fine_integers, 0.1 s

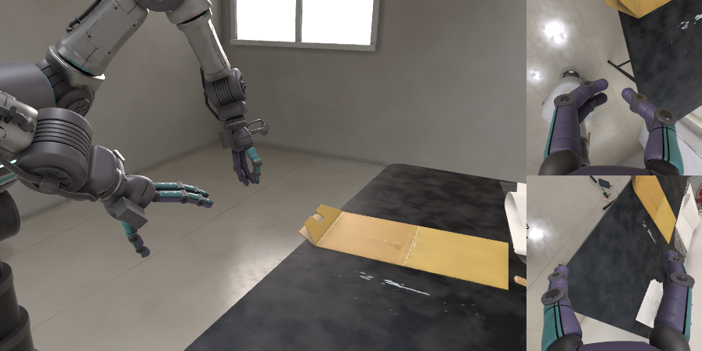R 339 89 181, 15 70 -69, 57 51 64, 83, tips 0 -50 96, 8 49 97, -8 49 97. L 256 392 125, 36 -7 -93, 85 -39 36, 12, tips 0 13 95, 8 -11 96, -8 -11 96. Camera 694 -286 428, -49 80 -34, 85 52 0
33898,8866,18076,-9371,-26400,-11802,8320,0,-4984,9609,760,4901,9686,-760,4901,9686,25622,39240,12489,23905,15533,3898,1238,0,1268,9497,760,-1100,9599,-760,-1100,9599

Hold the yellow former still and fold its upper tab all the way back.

34197,9653,17189,-10560,-25085,-12833,8320,0,-4982,9610,760,4898,9687,-760,4898,9687,26164,40996,10468,22476,17234,4785,1687,0,1441,9640,760,-1426,9699,-760,-1426,9699
